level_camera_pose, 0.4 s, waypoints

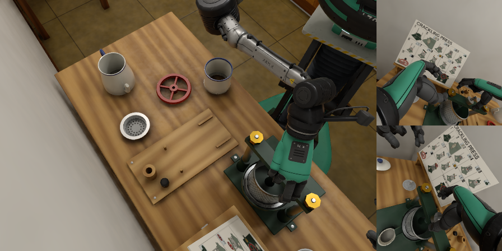R 210 661 176, 0 100 0, -22 0 -97, 82, tips 15 -2 125, 24 95 126, 6 96 125, -10 41 66, -21 39 60. L 352 596 71, -81 42 40, 44 0 90, 53, tips 14 -13 125, 23 -80 126, 6 -81 126, -10 -40 66, -21 -39 60. Base. Camera 917, -3 91 42, 100 3 0
R553665294500600500478500403082t500500500i500500500m500500500r500500500l500500500 L588649268419542540544500590053t500500500i500500500m500500500r500500500l500500500 B500500500

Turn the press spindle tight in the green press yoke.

R552665297500600500518500402049t501516500i500481500m500480500
